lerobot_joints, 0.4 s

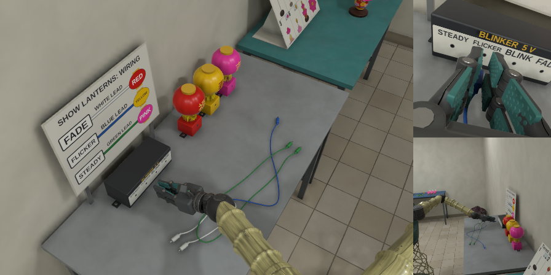R joints 94 -15 -65 108 7 31 -105, 698 -751 63, 47 -82 -32, -87 -50 0, 11. Torso joints 569. Base. Camera 924 -44 1142, -32 -58 -75, -88 47 1
{"j1.pos": 93.5, "j2.pos": -14.7, "j3.pos": -65.3, "j4.pos": 108.2, "j5.pos": 6.8, "j6.pos": 31.4, "j7.pos": -104.9, "grip.pos": 10, "t1.pos": 568.8, "forward.pos": 0.0, "left.pos": 0.0, "turn_left.pos": 0.0}

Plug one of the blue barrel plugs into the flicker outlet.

{"j1.pos": 93.4, "j2.pos": -11.3, "j3.pos": -65.4, "j4.pos": 104.8, "j5.pos": 6.2, "j6.pos": 31.7, "j7.pos": -105.5, "grip.pos": 6, "t1.pos": 568.3, "forward.pos": -0.1, "left.pos": 0.0, "turn_left.pos": 0.0}
